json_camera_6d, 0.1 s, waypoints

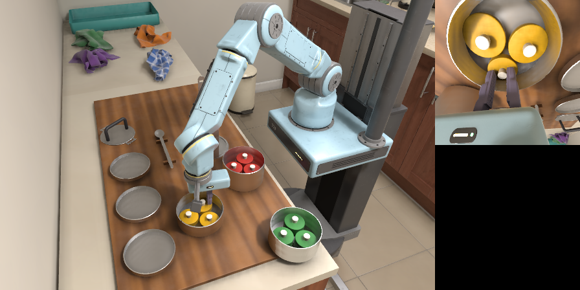R -48 149 864, 0 78 62, -98 13 -17, 20. Base. Camera 1544, 0 -78 -62
{"arm": {"position": [-0.048, 0.149, 0.864], "rotation": [0.212, 0.609, -0.765, -0.977, 0.133, -0.165], "gripper": 0.020}, "base": [0.000, 0.000, 0.000]}

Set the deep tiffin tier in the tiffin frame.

{"arm": {"position": [-0.048, 0.125, 0.845], "rotation": [0.221, 0.607, -0.763, -0.975, 0.138, -0.172], "gripper": 0.020}, "base": [0.000, -0.001, 0.000]}
